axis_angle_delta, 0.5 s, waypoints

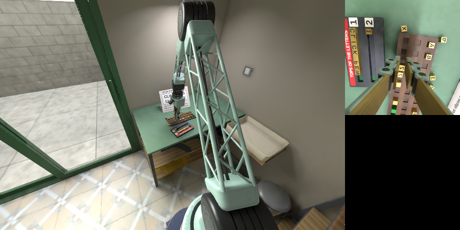R 783 -250 74, 0 0 -100, 100 1 0, 13. Base. Camera 56 171 804, 68 -35 -64, -46 -89 0

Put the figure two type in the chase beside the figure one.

position: -1.9 0.7 0.8; rotation: 0.01 0.01 1.00 36.4; gripper: 0.0
base: -0.1 0.0 0.0
